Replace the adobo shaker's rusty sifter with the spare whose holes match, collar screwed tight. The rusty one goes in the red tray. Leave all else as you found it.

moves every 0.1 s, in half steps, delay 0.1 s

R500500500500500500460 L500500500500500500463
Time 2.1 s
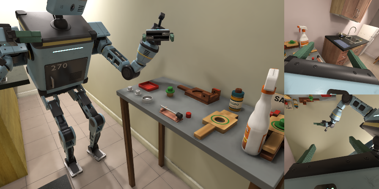C526 R400515420586507551449522583110e313577395 L516524436495508400400497505110e478582512

R506506485511502514460 L493506501500502500500
R517518464527506539460 L484512501503504499500
R526530441538510560470 L474522502505508498500
R530536425546518571500 L462530503508512497500
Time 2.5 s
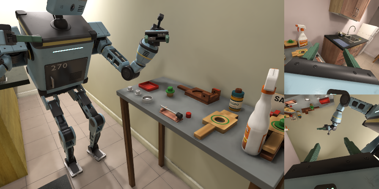C526 R403518414585517550449501586071e311572393 L514526436493509401400498507074e477583512

R530538421549526575500e509428469 L455538504508516497500
R527540422546532576500 L449540503506518497500
R524540423545538575500 L446542504506518497500
R521540425542544571500 L445542505506518497500
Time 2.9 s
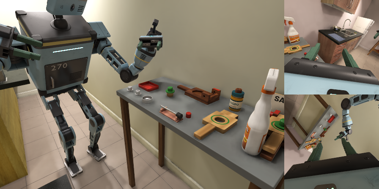C526 R409528395575550544489443582063e314553385 L502536437480515403402499520073e474588515

R517540428538550569500 L445542505506520497500
R515540431534556569500 L445542505505520498500
R512538434531560566500 L445542505505520498500
R508538437528566564500 L445542505503520499500
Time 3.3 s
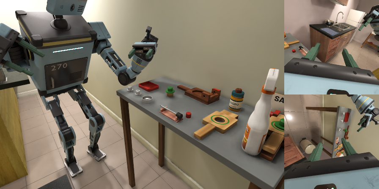C526 R412535381560571535544433560063e321546382 L492544438468519407405500532073e470592517

R504538439522570561500 L445542505503520499500
R503538443519572559500 L445542505503520499500
R500536444513576557500 L445540505500520500500
R498536447507580551500 L447538506499520502500
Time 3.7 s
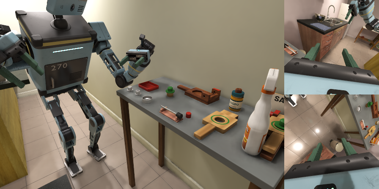C526 R413544368538590523590458512063e331538381 L479553439455521413411500546073e465598519

R494536452502582548500e529458501 L454534506499518502500
R490536454498582546500e516440504 L461530505498514499500
R488530458493580539500e518440505 L471522503498510499500
R485530463489576535500e520452506 L478514502499508502500
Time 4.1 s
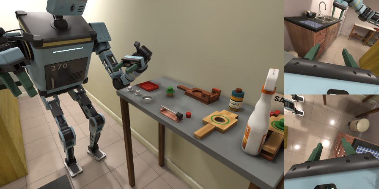C526 R410552356510599506585495447063e339525381 L469561441444520419418500557073e458603522

R490520477488552523500e512466506 L488506501e492500503
R495512488494524511500 L496506500500502500500e495504497
hold
hold
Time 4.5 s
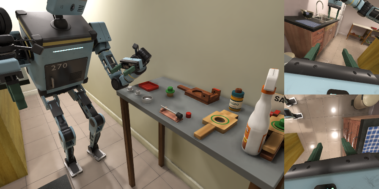C526 R409555353500600500570500428063e341521382 L468562441442519421419500559073e457603522

hold
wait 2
B500499501
B501498503
B502497504
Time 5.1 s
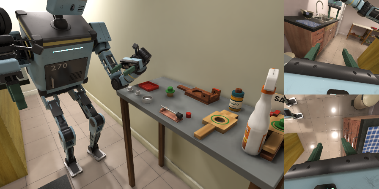C526 R409555353500600500570500429063e341521382 L468562441442519420419500559073e457603521

R500500500 B502497506
B502496508
B503494509
B504493510
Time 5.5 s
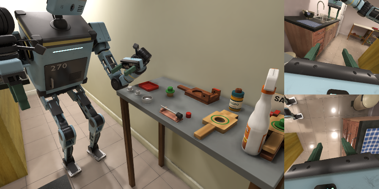C526 R412555352500600500572500430063e344521379 L469562441444519419418500557073e456603522

B504493511
B504492513
B505492514
B505492514
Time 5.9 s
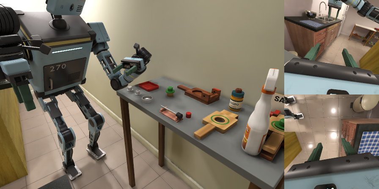C526 R416555351500600500574500432063e347521376 L471562441447519418416500554073e455603521

B505491514
B505491514
B505491515
B505491514
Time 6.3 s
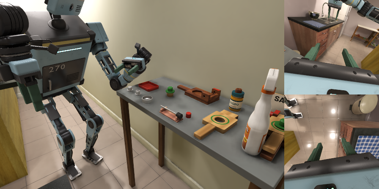C526 R423555349500600500577500436063e354521370 L473562442451519415413500550073e454603521

B505491514
B505491514
B504492513
B504493512
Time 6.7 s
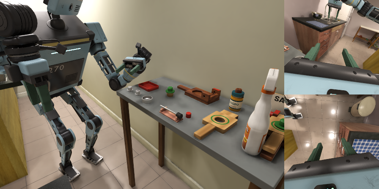C526 R429555347500600500579500439063e358521367 L475562442454519413412500547073e453603521

B504494510
B503494509
B502495508
B502496507
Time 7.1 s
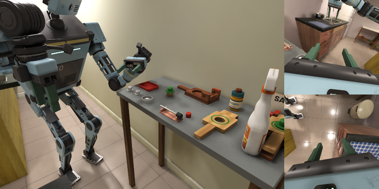C526 R434555346500600500581500442063e362521363 L477562443457519412410500544073e452603521

B502497505
L502500501
B501499501
hold
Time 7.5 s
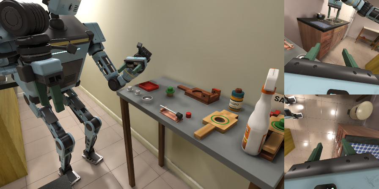C526 R436555346500600500582500443063e364521362 L477562443458519411409500543073e452603521

hold
hold
hold
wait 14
B507499507
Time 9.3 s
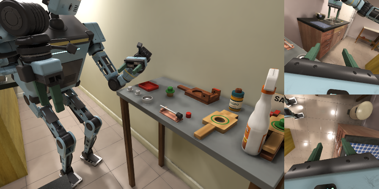C526 R436555346500600500582500443063e364521362 L478562443458519411409500542073e452603521

B520498519
B531497529
B531497530
B521498520
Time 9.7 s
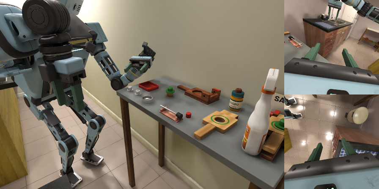C526 R456555345500600500586500449063e383521356 L491562445465519408407500536073e459603520

B507499508
B500497505
B500494510
B504490516
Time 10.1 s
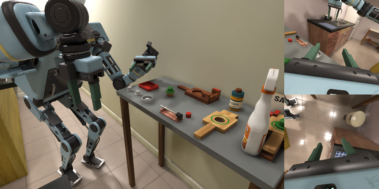C526 R461554346500600500588500452063e388521354 L492561447468519407406500533073e459603521

B506486522
B508482528
B509479533
B511477537
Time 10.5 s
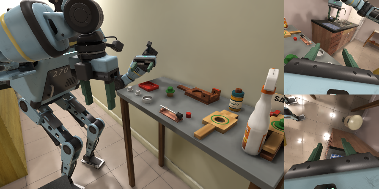C526 R470554346500600500591500458063e395521350 L495561448474519405404500527073e457603520

B512474542
B513472546
B514469550
B515468552
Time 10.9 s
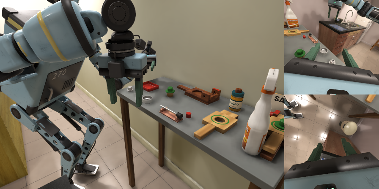C526 R489555348500600500595500470063e413521342 L499561453487519403401500514073e452603519

B516466556
B517464559
B517463560
B517463561
